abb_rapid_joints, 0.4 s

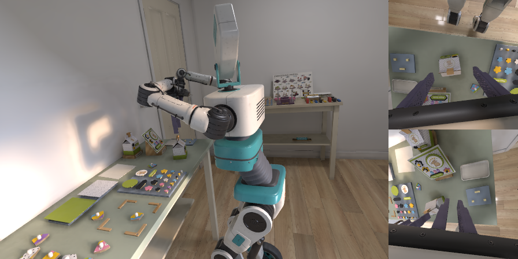R joints 106 50 -82 84 -68 95 -131, 510 -230 1079, 6 34 -94, -16 -92 -34, 21. L joints 113 3 -92 82 -67 92 -77, 412 -54 1033, 0 0 -100, -40 92 0, 104. Torso joints 330. Base. Camera -250 949 1377, 46 -84 -29, -89 -45 -12
T_ROB_R: MoveAbsJ [105.5,50.1,-82.2,84.1,-68.0,95.4,-130.8], vmax, fine, tool0;
T_ROB_R: g_MoveTo 21.4;
T_ROB_L: MoveAbsJ [112.8,3.0,-92.4,82.2,-67.4,91.8,-77.4], vmax, fine, tool0;
T_ROB_L: g_MoveTo 103.7;
Set_torso [329.8];
Set_base [0.0,0.0,0.0];

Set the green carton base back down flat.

T_ROB_R: MoveAbsJ [105.5,50.0,-82.2,83.9,-68.0,95.4,-130.9], vmax, fine, tool0;
T_ROB_L: MoveAbsJ [116.9,10.1,-90.3,94.1,-63.3,92.4,-72.0], vmax, fine, tool0;
